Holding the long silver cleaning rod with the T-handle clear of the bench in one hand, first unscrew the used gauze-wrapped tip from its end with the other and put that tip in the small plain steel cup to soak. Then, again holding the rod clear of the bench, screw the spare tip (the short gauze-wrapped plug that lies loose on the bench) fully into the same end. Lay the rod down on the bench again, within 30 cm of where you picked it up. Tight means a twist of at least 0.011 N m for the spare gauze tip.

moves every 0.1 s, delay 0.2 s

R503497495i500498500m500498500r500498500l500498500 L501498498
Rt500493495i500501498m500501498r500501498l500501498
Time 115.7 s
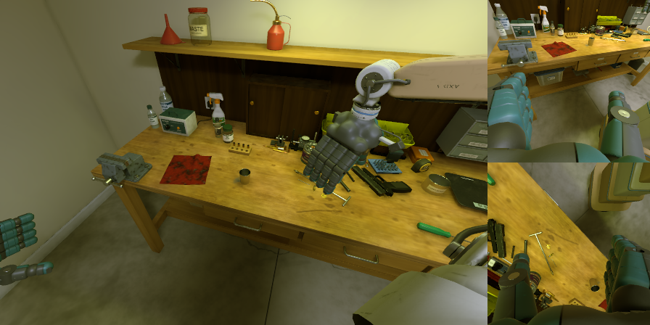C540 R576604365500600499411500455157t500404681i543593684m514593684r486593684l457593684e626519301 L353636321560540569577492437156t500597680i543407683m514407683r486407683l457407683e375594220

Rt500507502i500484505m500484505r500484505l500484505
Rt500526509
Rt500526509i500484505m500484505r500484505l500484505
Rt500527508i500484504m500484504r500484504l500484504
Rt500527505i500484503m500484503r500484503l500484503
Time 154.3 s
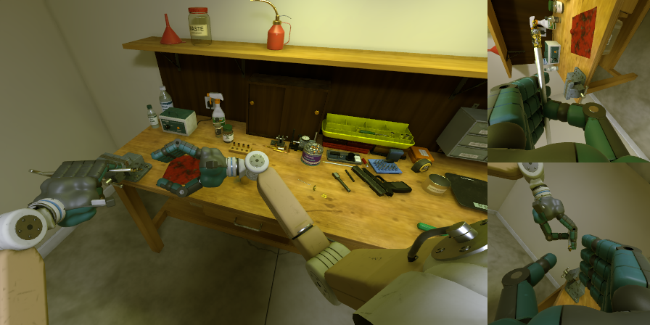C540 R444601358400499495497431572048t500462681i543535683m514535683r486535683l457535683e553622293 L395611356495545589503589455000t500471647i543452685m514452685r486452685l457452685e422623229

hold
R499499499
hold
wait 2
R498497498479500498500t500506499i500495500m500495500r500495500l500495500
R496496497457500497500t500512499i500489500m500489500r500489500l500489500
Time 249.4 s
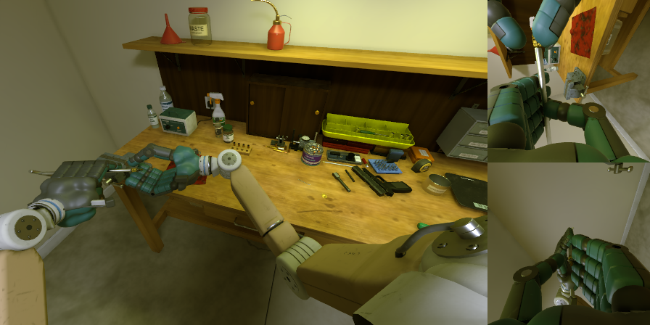C540 R424601359400500494501597477014t500478682i543517684m514517684r486517684l457517684e536619295 L395611356495545589502589455000t500471648i543452685m514452685r486452685l457452685e422623229

R501499497553500504500
R501500498552500504500
R502500498552500503500
R502500498552500503500
R501500498551500504500
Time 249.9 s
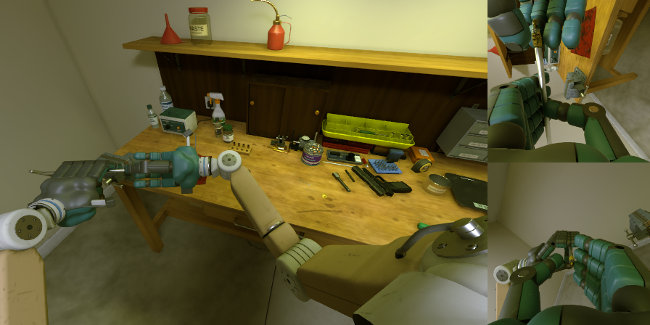C540 R424601359400499494495565576021t500475680i543521684m514521684r486521684l457521684e536619295 L395611356495545589502589455000t500471648i543452685m514452685r486452685l457452685e422623229

R501500499552500504500
R501500499552500504500
R501500499552500504500
R501500499552500503500
R501500500552500503500
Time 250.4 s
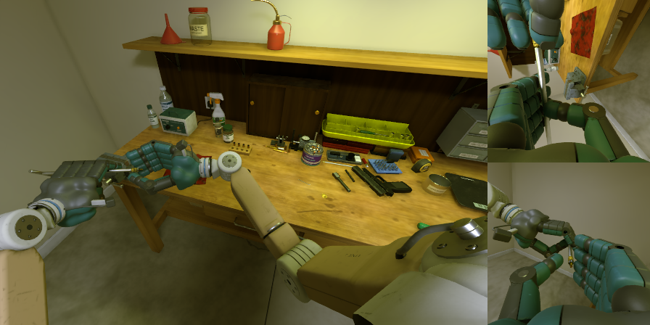C540 R425602358400500494495471595021t500475680i543521684m514521684r486521684l457521684e536620294 L395611356495545589502589455000t500471648i543452685m514452685r486452685l457452685e422623229

R501499500552500504500
R501499501552500504500
R501499501552500503500
R501498501552500503500
R501498500552500504500
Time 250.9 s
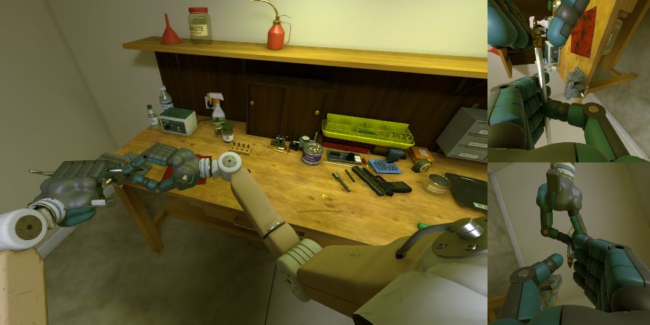C540 R424603359400499494499404527021t500475680i543521684m514521684r486521684l457521684e536619295 L395611356495545589502589455000t500471648i543452685m514452685r486452685l457452685e422623229

R500498501552500504500
R500498501552501504500
R501497501552501504500
R501497501552500503500
R501496501553500503500
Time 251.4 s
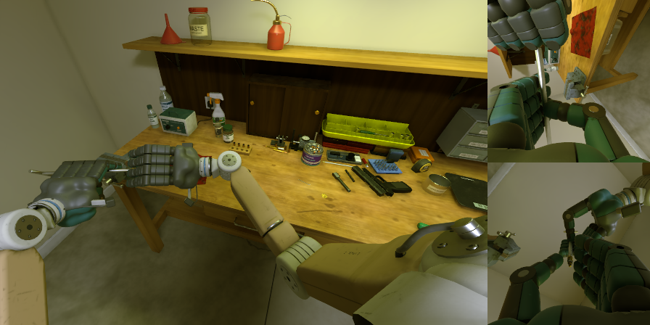C540 R424603360400499495504426433021t500475680i543521684m514521684r486521684l457521684e536619296 L395611356495545589502589455000t500471648i543452685m514452685r486452685l457452685e422623229

R501496501549500503500
R501497500529500502500
R501497499510500501500
hold
hold
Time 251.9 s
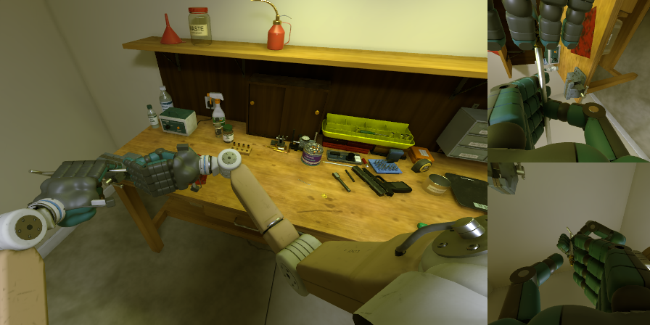C540 R424602361400500494506500400021t500475680i543521684m514521684r486521684l457521684e536618297 L395611356495545589502589455000t500471648i543452685m514452685r486452685l457452685e422623229

Rt500512499i500493500m500493500r500493500l500493500
hold
Ri500493500m500493500r500493500l500493500
Ri500494500m500494500r500494500l500494500
Ri500492499m500492499r500492499l500492499
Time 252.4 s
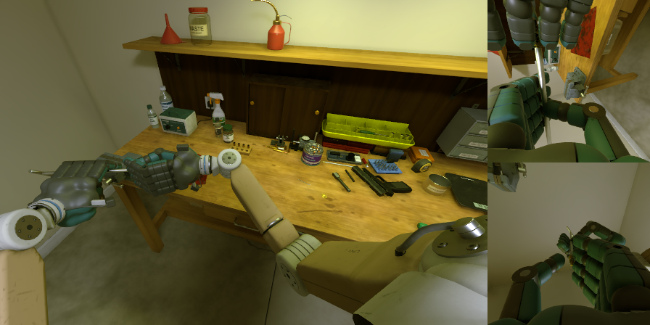C540 R424601361400500494506503400011t500481680i543517684m514517684r486517684l457517684e536618297 L395611356495545589502589455000t500471648i543452685m514452685r486452685l457452685e422623229

Ri500492499m500492499r500492499l500492499
Rt500503500i500492498m500492498r500492498l500492498
Rt500504500
Rt500506500i500497499m500497499r500497499l500497499
R501498499t500508499i500501499m500500499r500501499l500501499
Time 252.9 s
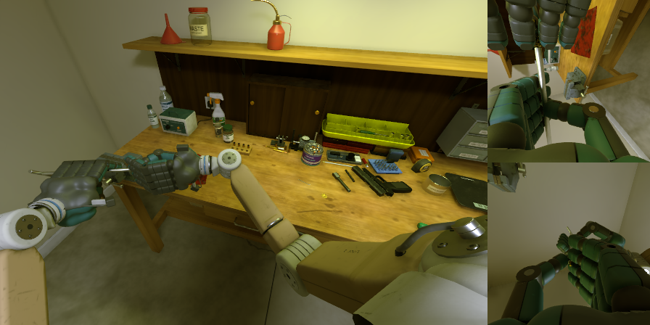C540 R424602361400500494506503400000t500486680i543509684m514509684r486509684l457509684e536618297 L395611356495545589503589455000t500471648i543452685m514452685r486452685l457452685e422623229

Rt500509497i500504499m500504499r500504499l500504499
Rt500510495i500506499m500506499r500506499l500506499
R501498498497500500500
R501500498478500498500
R501501498458500497500t500496501i500496501m500496501r500496501l500496501
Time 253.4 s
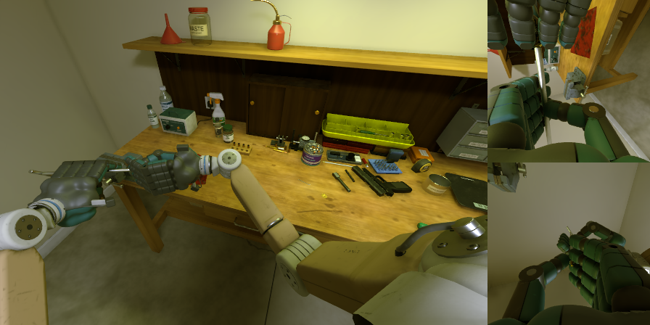C540 R424602361400500495505503400000t500489680i543512683m514512683r486512683l457512683e536618297 L395611356495545589503589455000t500471648i543452685m514452685r486452685l457452685e422623229

R501501497449500497500t500492502i500494501m500494501r500494501l500494501
R502501497447500497500t500488503
R502500497447500496500t500489502i500493500m500493500r500493500l500493500
R501500496448500496500t500493501i500495500m500495500r500495500l500495500
R501500496448500497500t500502499i500498499m500498499r500498499l500498499
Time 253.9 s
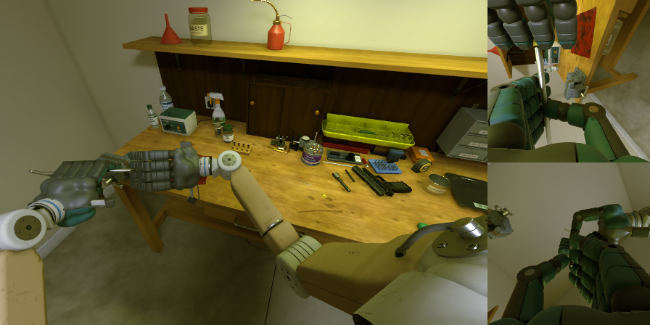C540 R424603361400500495505444418000t500487680i543511684m514511684r486511684l457511684e536619296 L395611356496545589502589455000t500471648i543452685m514452685r486452685l457452685e422623229

R501500496448500497500t500506499i500502499m500502499r500502499l500502499
R501499495448499496500t500507498i500506499m500506499r500506499l500506499
R501498495448499496500t500506499i500506499m500506499r500506499l500506499 Lt500497499
R501497496448500497500i500506499m500506499r500506499l500506499
R501497496448500497500i500505500m500505500r500505500l500505500
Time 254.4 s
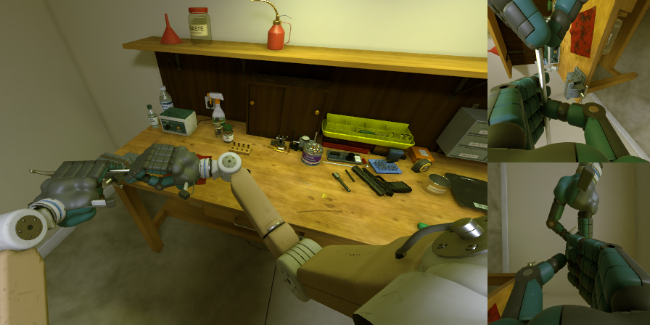C540 R424603359400500495499401513000t500484680i543510683m514510683r486510683l457510683e536619295 L395611356495545589502589455000t500471649i543452685m514452685r486452685l457452685e422623229

R501496496448500497500i500502501m500502501r500502501l500502501
R501495496448500497500i500498502m500498502r500498502l500498502
R502495497447500496500i500494501m500494501r500494501l500494501
R502495498448500496500i500494501m500494501r500494501l500494501
R501495499448500497500i500493500m500493500r500493500l500493500
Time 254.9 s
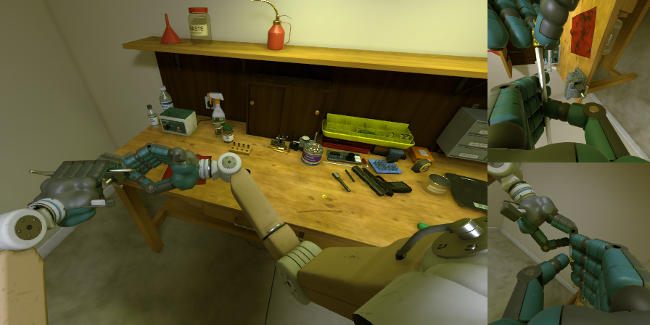C540 R424603358400500495495449586003t500487680i543516683m514516683r486516683l457516683e536620293 L395611356495545589502589455000t500472649i543453685m514453685r486453685l457453685e422623229

R500495499448500497500i500492498m500492498r500492498l500492498
R501495500448500497500i500493497m500493497r500493497l500493497
R501495500449500497500t500502499i500498497m500498497r500498497l500498497
R501495500448500497500i500504499m500504499r500504499l500504499
R501496501448500497500t500505497i500506499m500506499r500506499l500506499
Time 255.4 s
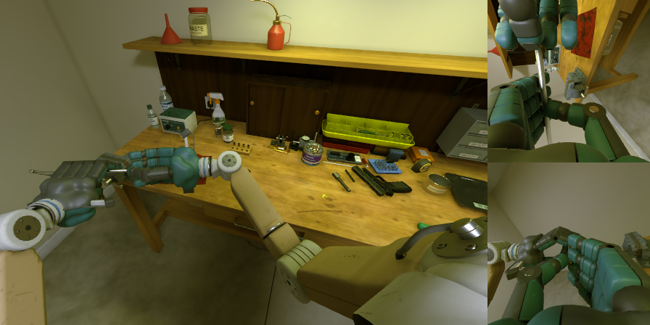C540 R425601358400500495495554584000t500486680i543508684m514508684r486508684l457508684e536620294 L395611356496545589502589455000t500472648i543453685m514453685r486453685l457453685e422623228

R501496501448500496500t500506497i500506499m500506499r500506499l500506499
R501497502448500496500
R501498502448500497500
R502499502448500497500t500496503i500494501m500494501r500494501l500494501
R502500501448500496500t500493504i500494501m500494501r500494501l500494501
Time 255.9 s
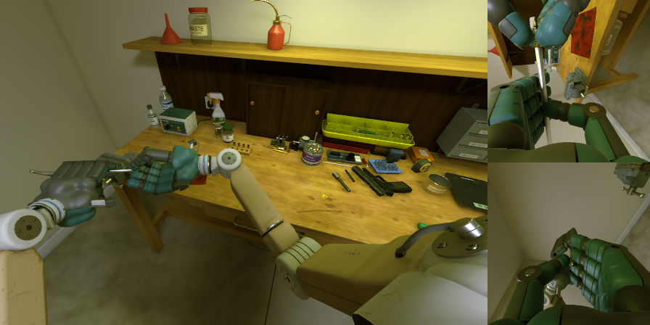C540 R424600359400500494500600499000t500490678i543515683m514515683r486515683l457515683e535619296 L395611356496545589502589455000t500472649i543453685m514453685r486453685l457453685e422623229

R501500501452500496500t500490505i500494501m500494501r500494501l500494501
R501499500471500498500t500491504i500494500m500494500r500494500l500494500
R501498499490500500500t500497502i500494500m500494500r500494500l500495500
Rt500503498i500496499m500496499r500496499l500496499
R501497499t500505498i500499499m500499499r500499499l500499499
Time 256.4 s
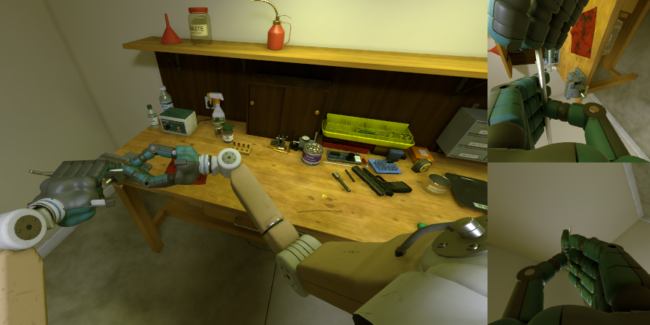C540 R424601360400500494504565424002t500483682i543510684m514510684r486510684l457510684e536618297 L395611356495545589503589455000t500472649i543453685m514453685r486453685l457453685e422623229

Rt500504498i500501499m500501499r500501499l500501499
Rt500499501
R501498498t500497501i500500501m500500501r500500501l500500501
R501499497t500495501i500500501m500500501r500500501l500500501 Lt500498500
R501499497504500500500t500495501i500501500m500501500r500501500l500501500
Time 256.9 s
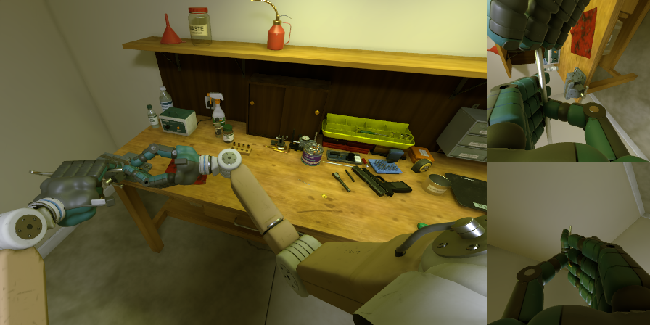C540 R424601360400500494504564423000t500484681i543509684m514509684r486509684l457509684e536619296 L395611356495545589503589455000t500472649i543453685m514453685r486453685l457453685e422623229

R501498497522500501500t500495501i500502500m500502500r500502500l500502500
R501497497542500503500t500494500i500507499m500507499r500507499l500507499
R501497497550500504500t500492499i500511500m500509499r500509499l500511500
R501498497551500504500t500495498i500510499m500511498r500512499l500510499
R501499497552500504500t500498498m500511498r500507499
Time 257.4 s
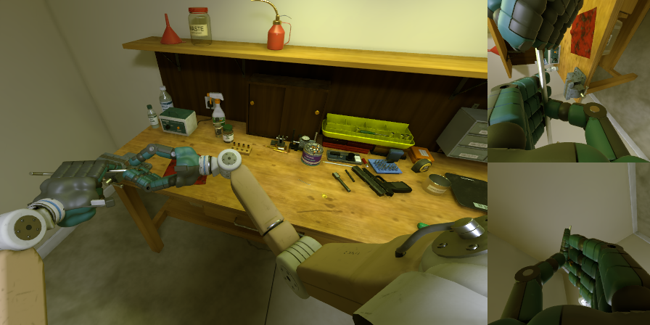C540 R424601360400500495503580441006t500479683i543511684m514511684r486511684l457511684e536619296 L395611356496545589503589455000t500473649i543454685m514454685r486454685l457454685e422623229

R501499497552500504500i500503500m500506499r500503500l500503500
R501499497552500503500t500501499m500501500
R502499497552500503500i500499500m500499500r500499500l500499500
R502499497552500504500
R501500498552500504500
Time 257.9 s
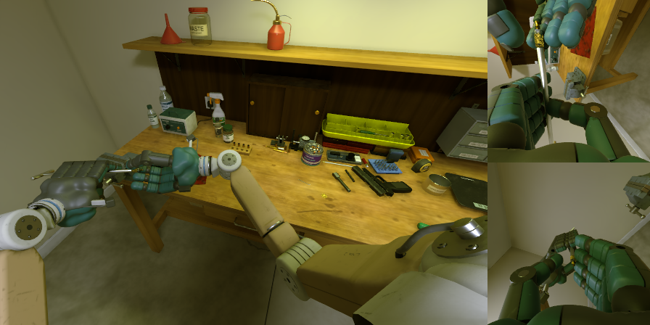C540 R424601359400500494498590544022t500475681i543523683m514523683r486523683l457523683e536619295 L395611356495545589502589455000t500475652i543455685m514455685r486455685l457455685e422623229

R501500498552500504500 Li500509499m500509499r500509499l500509499
R501500498553500504500
R501500499552500503500
R501500499552500503500
R501500499551500504500
